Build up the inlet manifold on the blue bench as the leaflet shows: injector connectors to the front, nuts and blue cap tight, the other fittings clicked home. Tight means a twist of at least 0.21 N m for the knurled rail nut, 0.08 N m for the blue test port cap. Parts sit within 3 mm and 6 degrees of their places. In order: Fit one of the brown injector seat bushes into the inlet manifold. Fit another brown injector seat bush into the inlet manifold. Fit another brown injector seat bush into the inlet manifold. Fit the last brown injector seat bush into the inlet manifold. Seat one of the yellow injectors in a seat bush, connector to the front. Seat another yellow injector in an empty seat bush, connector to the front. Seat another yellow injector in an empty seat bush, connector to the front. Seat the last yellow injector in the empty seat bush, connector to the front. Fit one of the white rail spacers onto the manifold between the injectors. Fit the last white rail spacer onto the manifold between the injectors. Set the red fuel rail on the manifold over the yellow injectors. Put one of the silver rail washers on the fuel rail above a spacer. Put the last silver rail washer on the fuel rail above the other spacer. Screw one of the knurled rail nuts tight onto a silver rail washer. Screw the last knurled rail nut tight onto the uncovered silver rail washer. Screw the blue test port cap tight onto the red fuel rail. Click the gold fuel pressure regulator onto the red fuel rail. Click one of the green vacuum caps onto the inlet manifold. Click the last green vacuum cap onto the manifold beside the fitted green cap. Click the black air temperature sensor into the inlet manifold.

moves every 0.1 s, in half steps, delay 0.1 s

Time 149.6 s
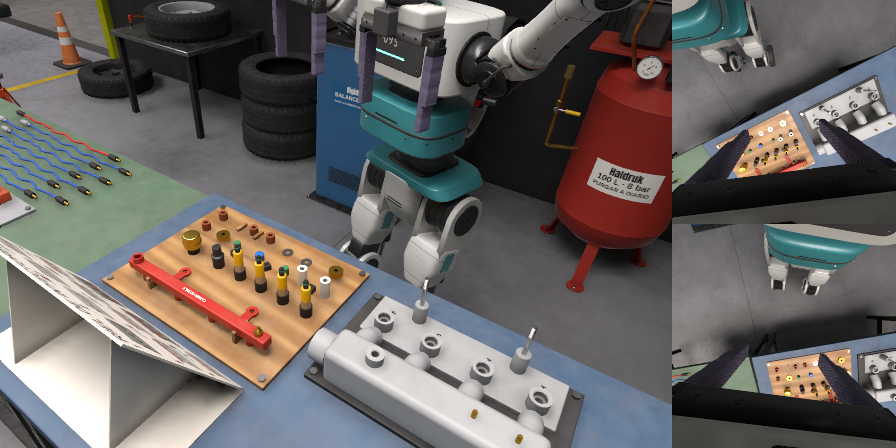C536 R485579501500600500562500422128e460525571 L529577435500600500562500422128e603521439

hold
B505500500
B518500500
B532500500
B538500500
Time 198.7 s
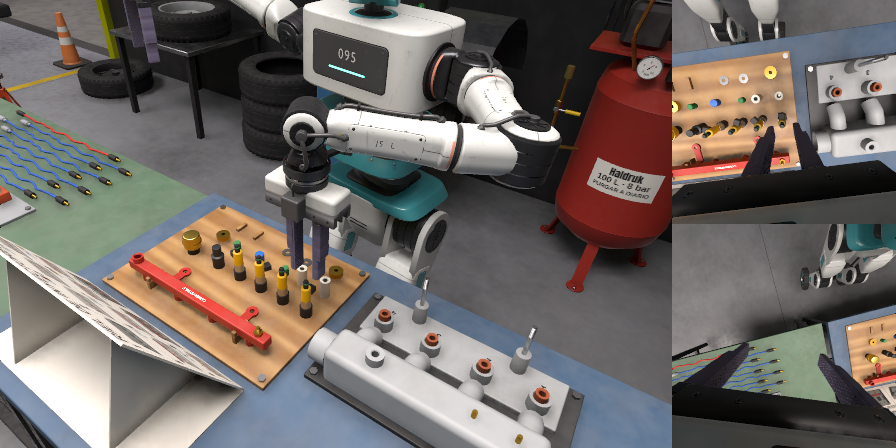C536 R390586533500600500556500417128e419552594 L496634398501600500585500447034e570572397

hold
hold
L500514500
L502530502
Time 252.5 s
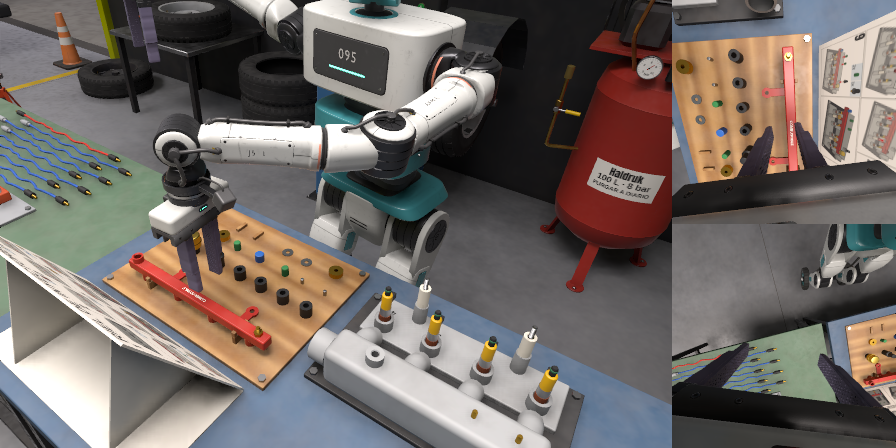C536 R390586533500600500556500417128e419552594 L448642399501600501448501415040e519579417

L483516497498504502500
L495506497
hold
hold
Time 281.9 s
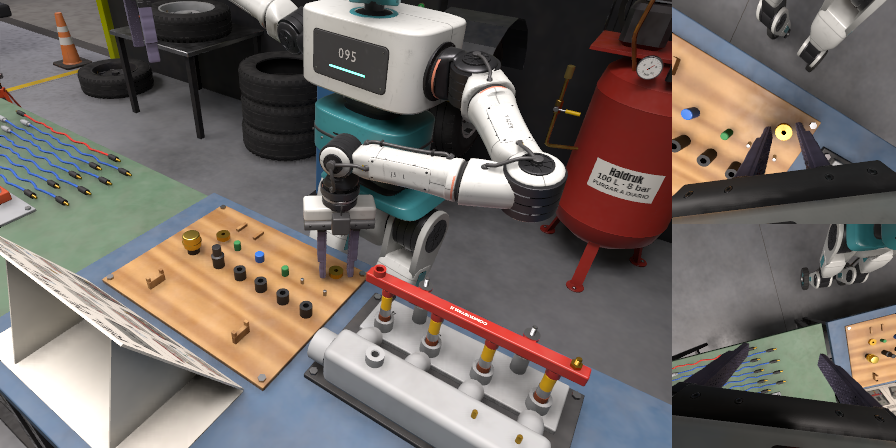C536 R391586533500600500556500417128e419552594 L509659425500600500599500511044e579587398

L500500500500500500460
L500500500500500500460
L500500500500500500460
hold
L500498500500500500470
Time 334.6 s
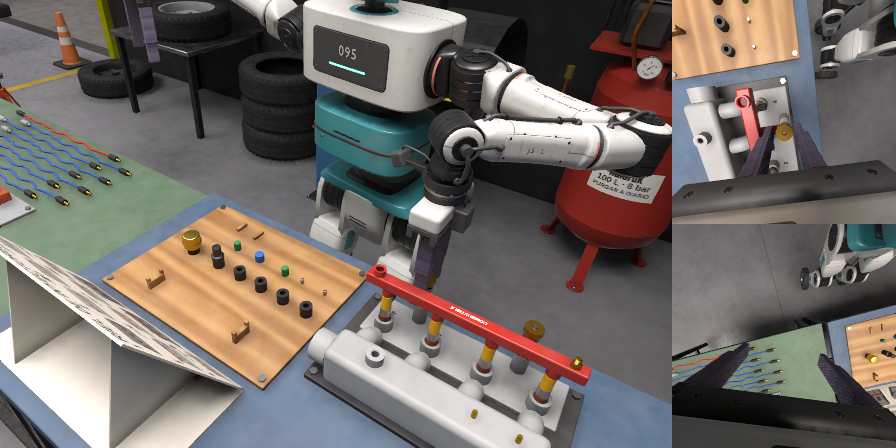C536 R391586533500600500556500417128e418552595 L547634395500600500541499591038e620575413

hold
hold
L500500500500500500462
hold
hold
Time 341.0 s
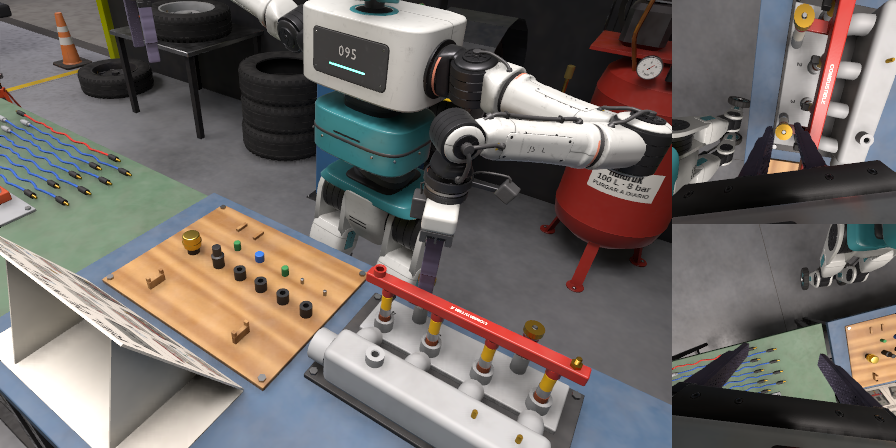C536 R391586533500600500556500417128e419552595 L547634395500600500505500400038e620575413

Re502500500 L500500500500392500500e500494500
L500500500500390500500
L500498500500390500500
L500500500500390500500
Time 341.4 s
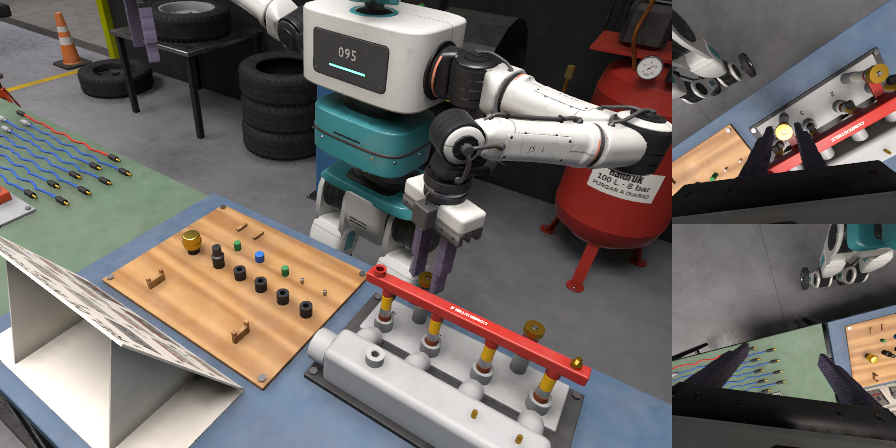C536 R391586533500600500556500417128e419552595 L547634395500600500570500429038e620575413

L500500500500390500500
L500500500500390500500
L500500500500390500500
L500500500500392500500
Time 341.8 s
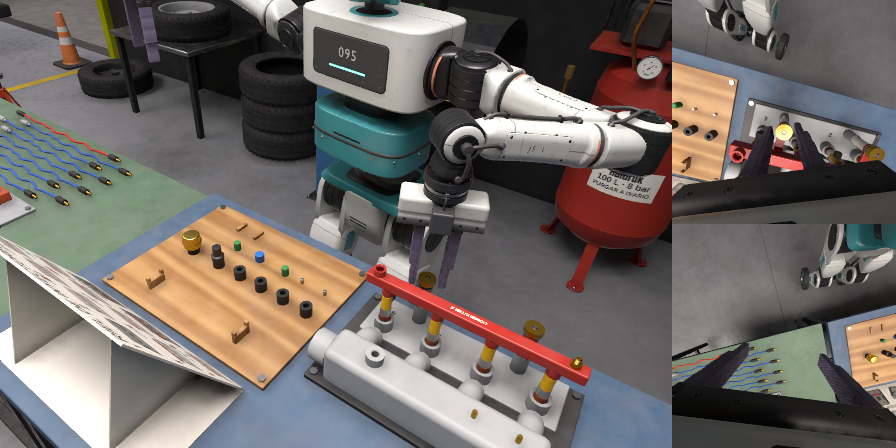C536 R391586533500600500556500417128e419552595 L547634396500600500600500504038e620575413

L500500500500392500500
L500500500500390500500
L500500500500390500500
L500500500500416500500
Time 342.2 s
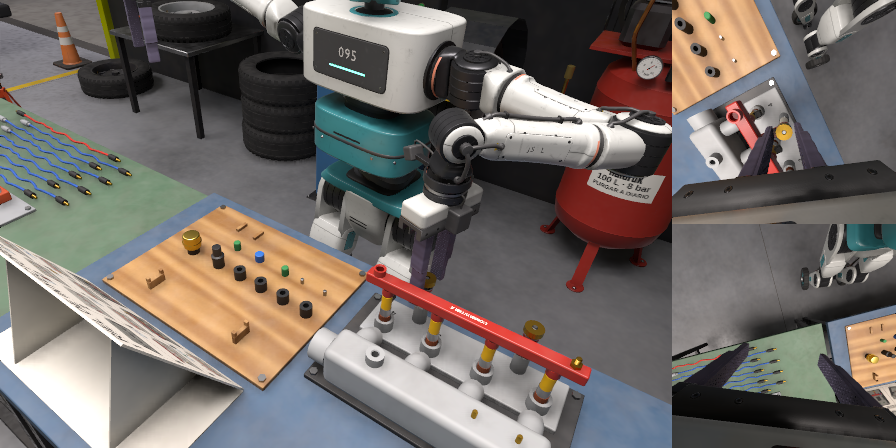C536 R391586533500600500556500417128e419552595 L547634396501600500556500583038e620575413

L500500500500460502500
hold
L500500500500500500500
L500500500500500500462
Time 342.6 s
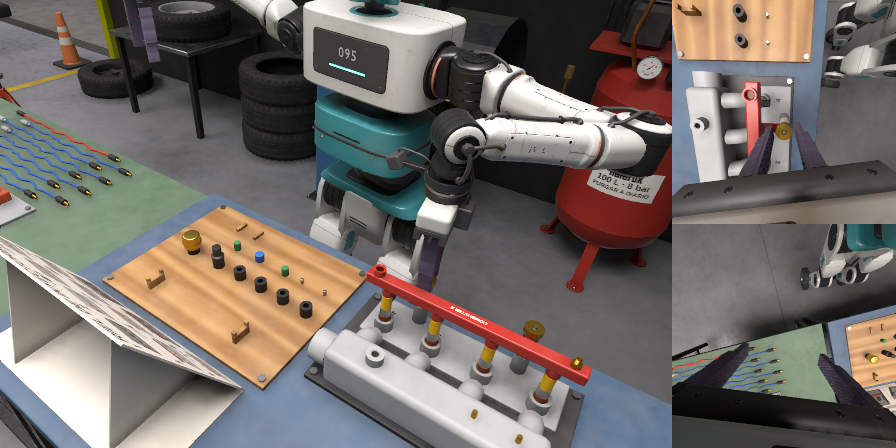C536 R391586533500600500556500417128e419552595 L547634396500600500540500592038e620575413

hold
hold
hold
hold
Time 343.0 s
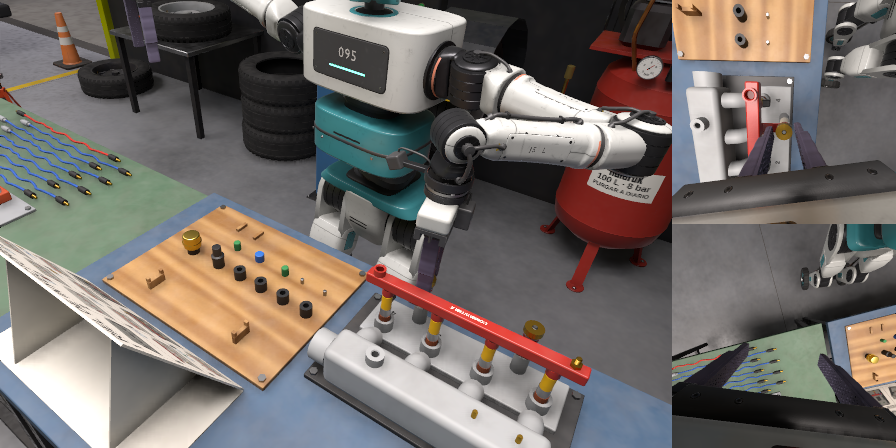C536 R391586533500600500556500417128e419552595 L547634395500600500540500592033e620575413

hold
Re500502500 L500500500500526500500e500492500
L500500500500570500500
L500500500500600500500
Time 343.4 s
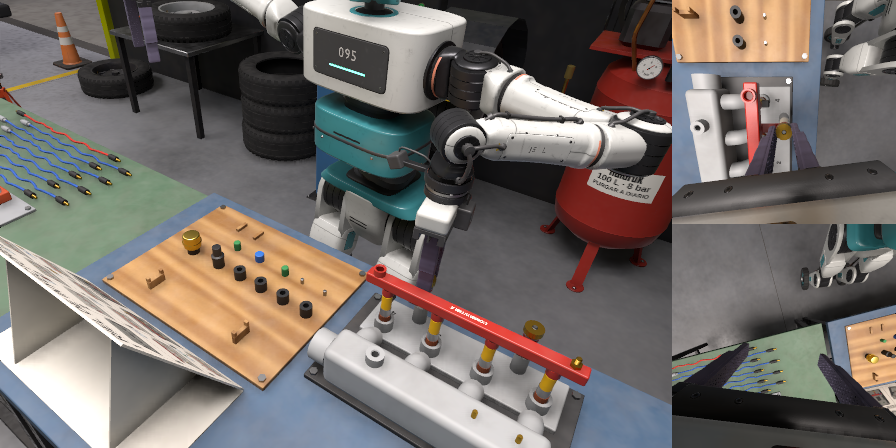C536 R391586533500600500556500417128e419552595 L547634396500600500561500579027e620574414

L500500500500608500500
L500500500500608500500
L500500500498610500500
L500500500500610500500
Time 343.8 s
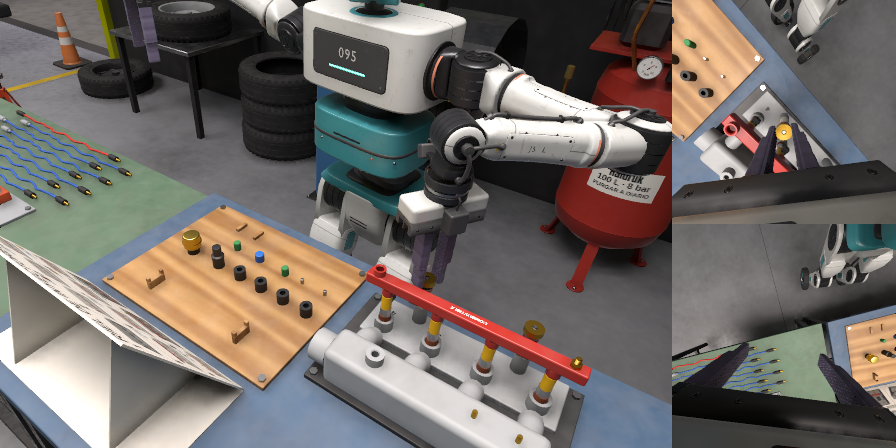C536 R391586533500600500556500417128e419552594 L547634396500600500598500519027e620575413

L500500500500610500500
L500500500500610500500
L500500500500610500500
L500500500500610500500
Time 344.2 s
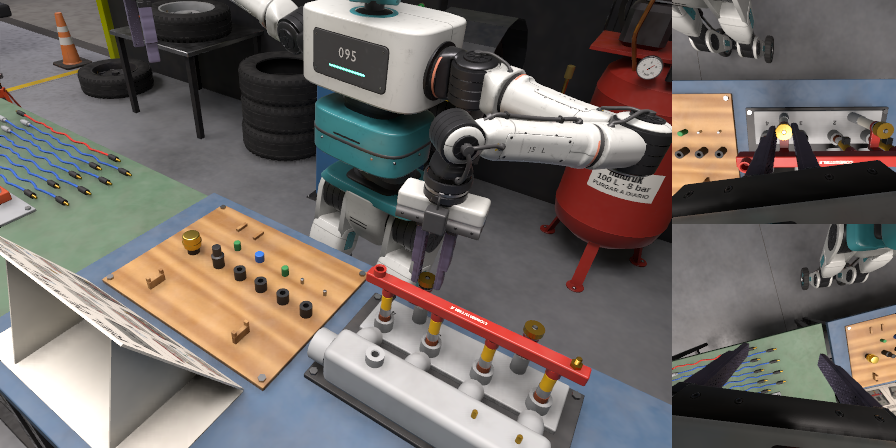C536 R391586533500600500556500417128e419552594 L547634396500600500580500440027e620575413

L500500500500610500500
L500500500500610500500
L500500500500608500500e502494502
L500500500500608500500
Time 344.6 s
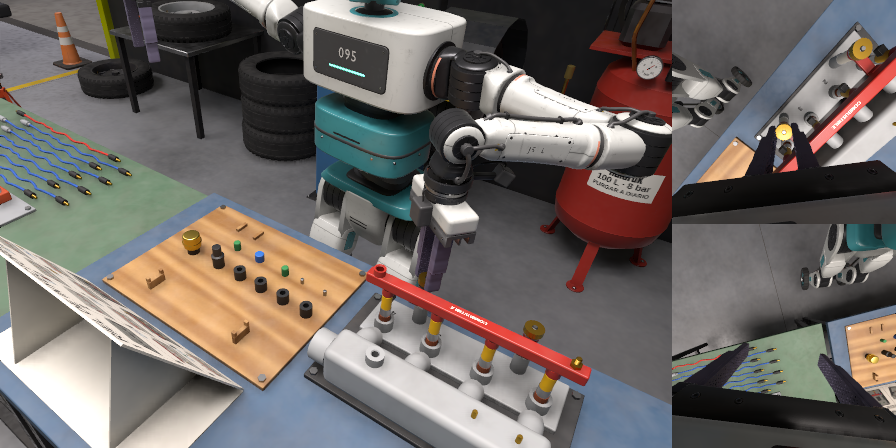C536 R391586533500600500556500417128e419552595 L547634396500600500499500400027e620575413

L500500500500610500500
L500500500500610500500
L500500500500610500500
L500500500500610500500
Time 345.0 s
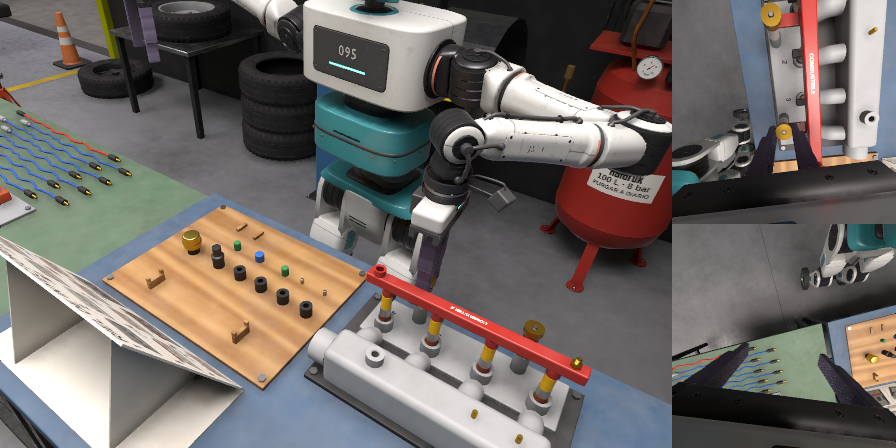C536 R391586533500600500556500417128e419552595 L547634396500600500432500426027e620575413

L500500500500610500500
L500498500500610500500
L500498500500610500500
L500498500500610500500
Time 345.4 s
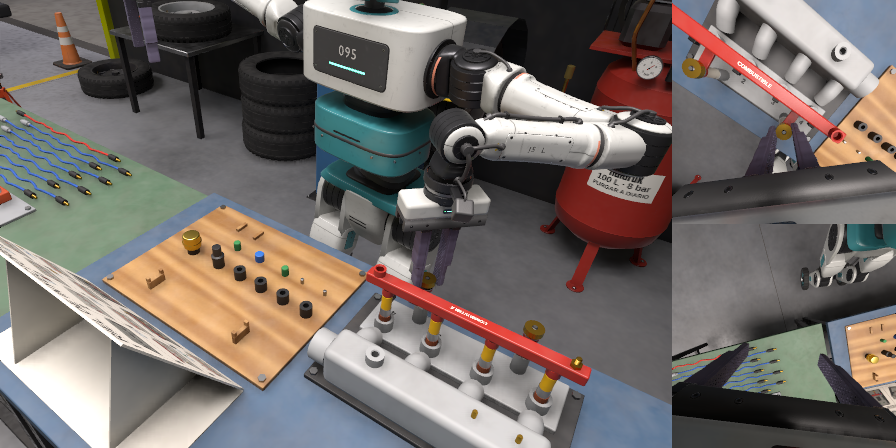C536 R391586533500600500556500417128e419552595 L547634396500600500401500511027e620575413

L500498500500610500500
L500498500500610500500
Re502500500 L500498500500610500500e500494498
L500498500500584500500
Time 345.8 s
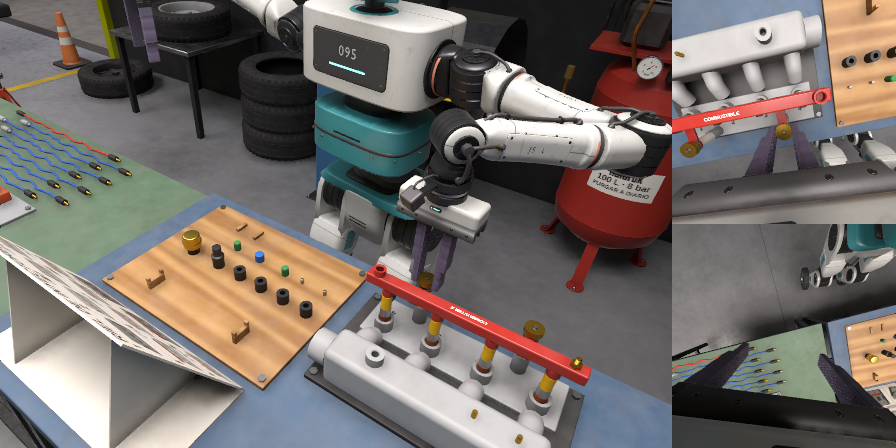C536 R391586533500600500556500417128e419552595 L547634396500600500434500575027e620575414

L500498500500540500500
hold
hold
L500498500500500500511
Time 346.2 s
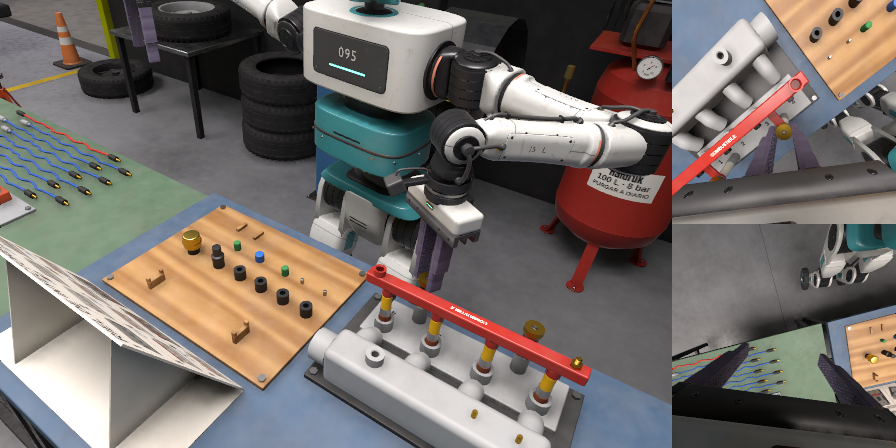C536 R391586533500600500556500417128e419552595 L547634396500600500457500590027e620575414

hold
hold
hold
L500500500500492500500
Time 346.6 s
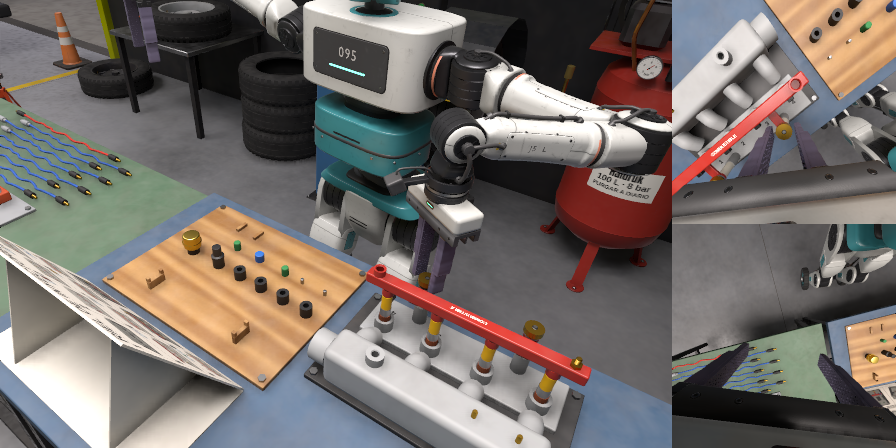C536 R391586533500600500556500417128e419552595 L547634395500600500457500590038e620575414

L500500500500454500500
L500502500500412500500
L500502500500394500500
L500500500500390500500
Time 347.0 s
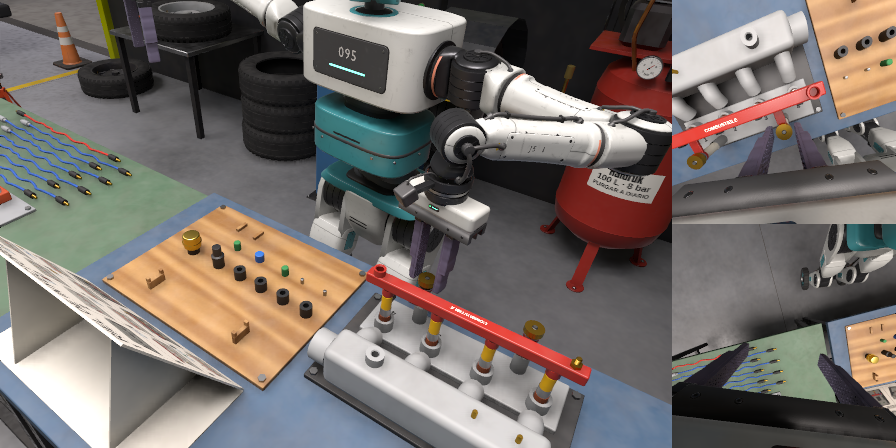C536 R391586533500600500556500417128e419552595 L547634395500600500416500555038e620575414

L500500500500390500500
L500500500500390500500
L500500500502390500500
L500500502502390500500
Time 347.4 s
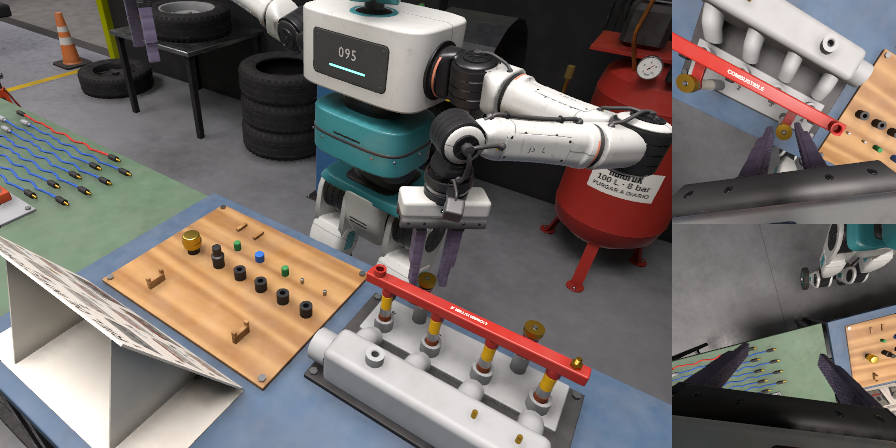C536 R391586533500600500556500417128e419552595 L547634395500600500407500464038e620575413

L500500500500392500500
L500500500500392500500
Re500502500 L500500500500390500500e500494500
L500500500500390498500
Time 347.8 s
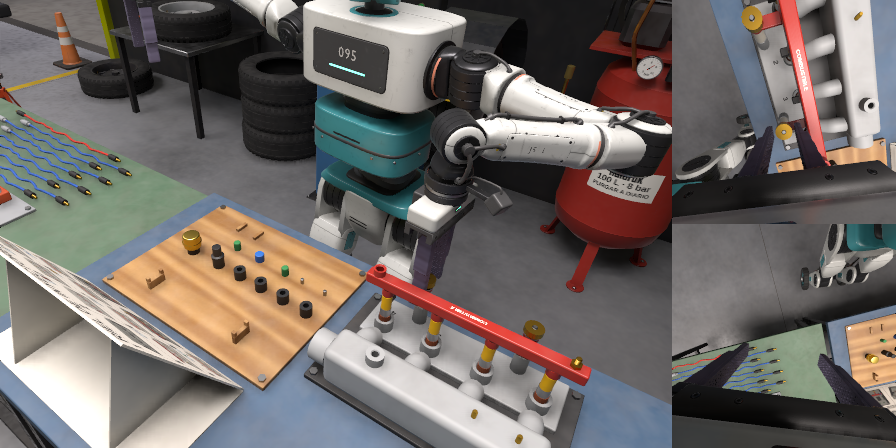C536 R391586533500600500556500417128e419552595 L547634395500600500464500407038e620575414

L500498500500390500500
L500500500500390500500
L500500500500390500500
L500500500500390500500
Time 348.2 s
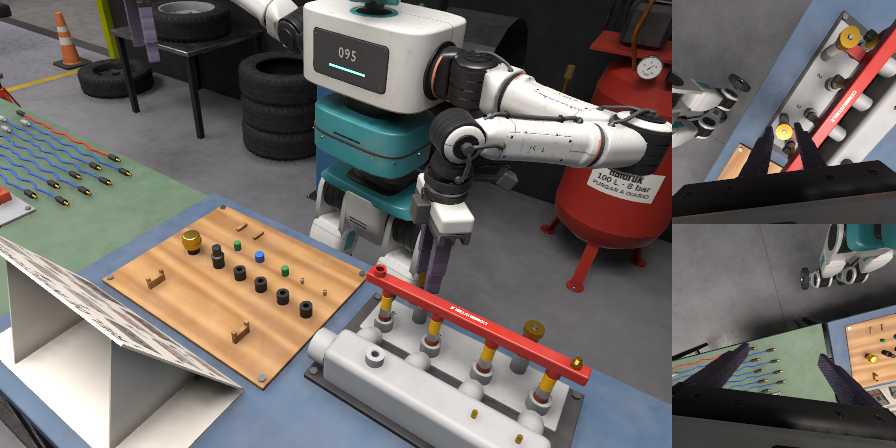C536 R391586533500600500556500417128e419552595 L547634395500600500535500406038e620575413

L500500500500392500500
L500500500500392500500
L500500500500390500500
L500500500500390500500
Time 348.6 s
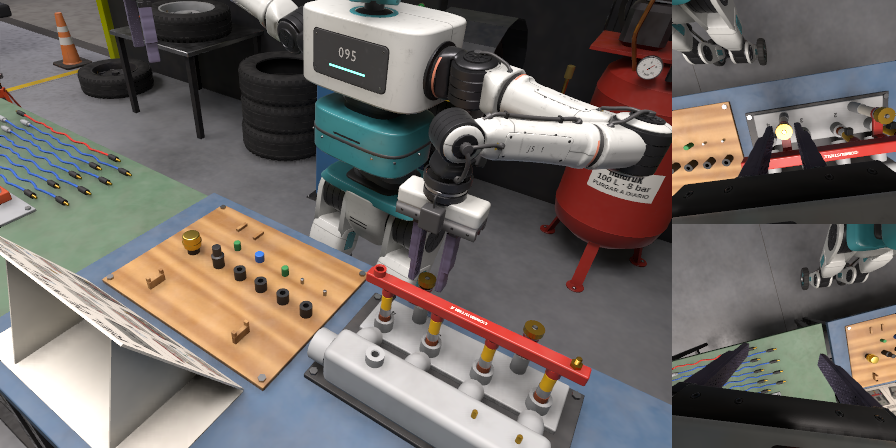C536 R391586533500600500556500417128e419552595 L547634395500600500593499463038e620575413

L500500500500390502500
Re500500500 L500500500500390502500e502492502
L500500500500390500500
L500500500500390500500
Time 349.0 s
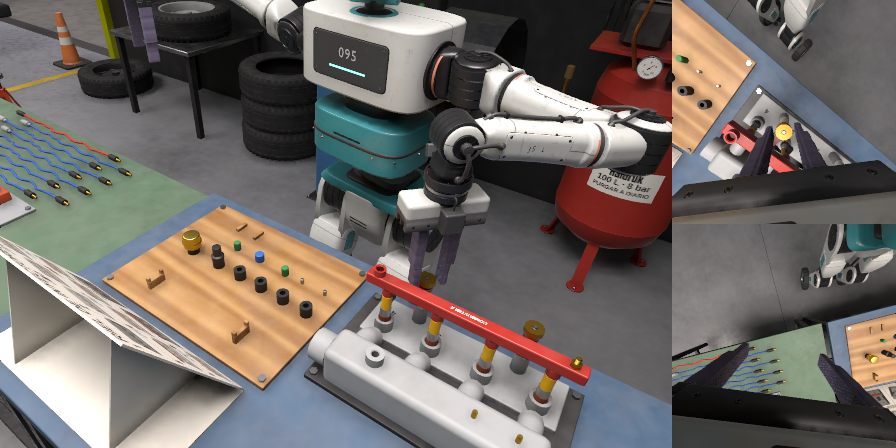C536 R391586533500600500556500417128e419552595 L547634395500600500590500544038e620574413

L500502500500392500500
L500500500500398500500
L500500500500436502500
hold
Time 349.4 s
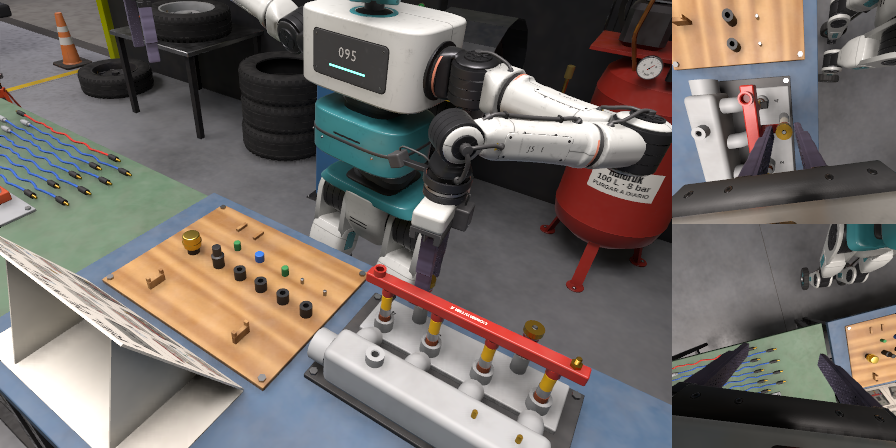C536 R391586533500600500556500417128e419552595 L547634395500600500540500592038e620575413

L500500500500498500500
L500500500500500500462
hold
hold
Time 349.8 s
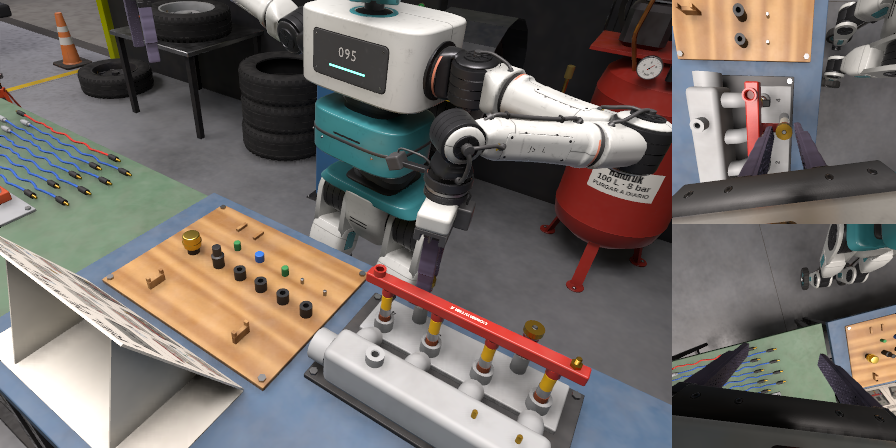C536 R391586533500600500556500417128e419552595 L547634396500600500540500592028e620575414

hold
hold
hold
L500500500500508500500
L498500500500548500500
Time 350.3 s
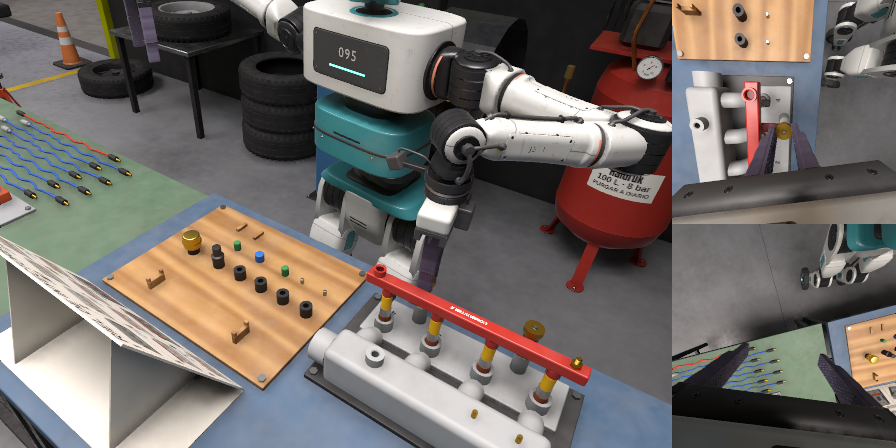C536 R391586533500600500556500417128e419552595 L547634395500600500542500591027e620575414

L498500500500588500500
L500500500500606500500
L500500500500610500500
L500498500500610500500
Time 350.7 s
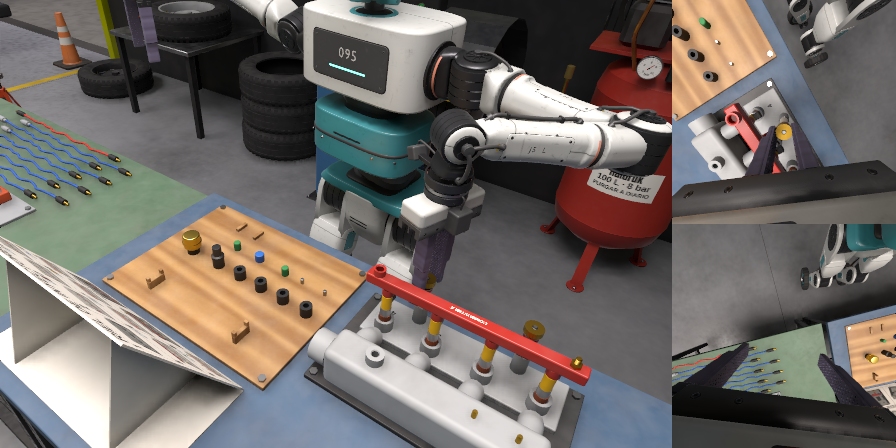C536 R391586533500600500556500417128e419552595 L547634395500600500592500538027e620575413

L500498500500608500500
L500498500500608500500
L500498500500610500500
L500498500500610500500e500494500
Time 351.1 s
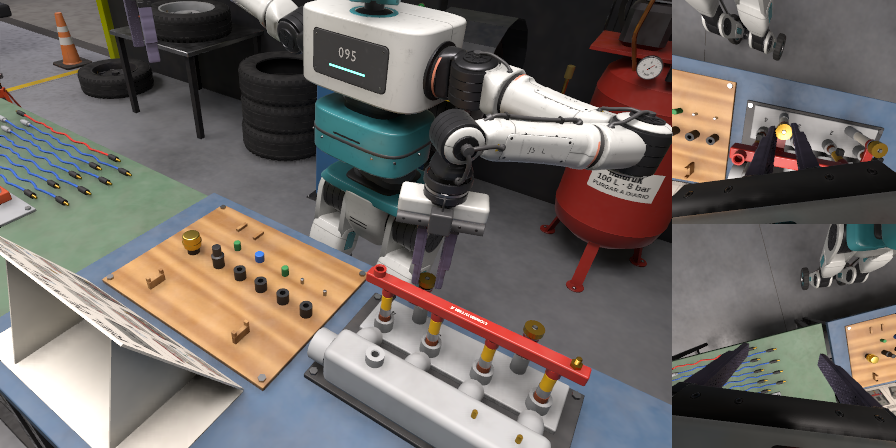C536 R391586533500600500556500417128e419552595 L547634395500600500591500458027e620575413

L500498500500610500500
L500498500500610500500
L500498500500610500500
L500498500500610500500
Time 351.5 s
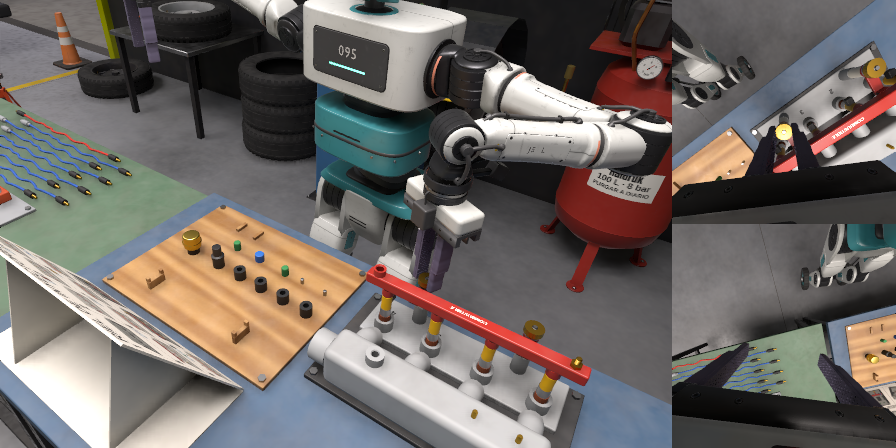C536 R391586533500600500556500417128e419552595 L547634395500600500529500404027e620575413

L500498500500610500500
L500498500500610500500
L500498500500610500500
L500498500500610500500
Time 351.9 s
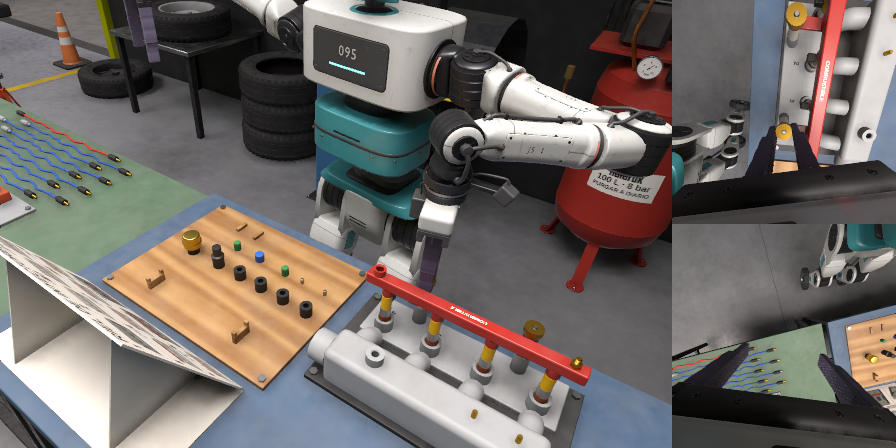C536 R391586533500600500556500417128e419552595 L547634396500600500449500414027e620575413

L500498500500610500500
L500498500500608500500
L500498500500608500500
Re502500500 L500498500500610500500e500492500
